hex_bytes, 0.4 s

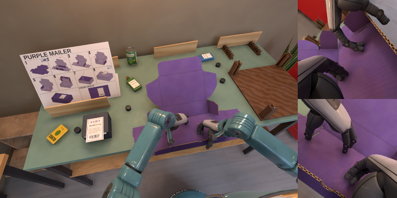R 226 689 272, -16 94 -30, -18 27 94, 64, tips 15 6 125, 21 87 125, 4 83 124. L 111 701 337, -4 99 9, -85 1 -52, 92, tips 15 7 124, 21 -100 125, 4 -100 125. Base. Camera 1517, -3 81 59, 100 4 0

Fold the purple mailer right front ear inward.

80280E8168008008004978007F77F380080080080382E8078008008008008008000BC800800800800800800800800800800800800
